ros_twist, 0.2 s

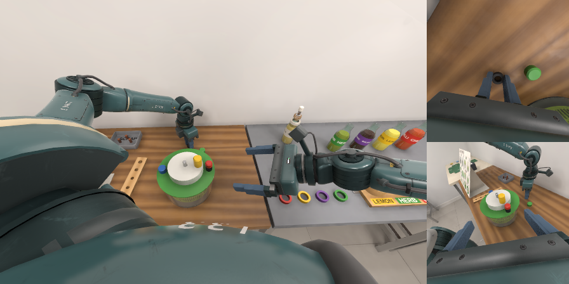R 342 114 1070, -19 87 -45, 98 22 1, 110. L 460 430 865, 1 -1 -100, -32 -95 0, 24. Base. Head 34 46. Camera 96 46 1413, 58 39 -72, 56 -83 0

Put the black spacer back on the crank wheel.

right_twist: {linear: {x: 0.000, y: 0.000, z: 0.000}, angular: {x: 0.00, y: 0.00, z: 0.00}}
right_gripper: {position: 0.110}
left_twist: {linear: {x: -0.023, y: -0.016, z: 0.119}, angular: {x: 0.00, y: 0.00, z: -0.05}}
left_gripper: {position: 0.000}
cmd_vel: {linear: {x: 0.000, y: 0.000}, angular: {z: 0.00}}
head: {pan: 0.00, tilt: 0.00}
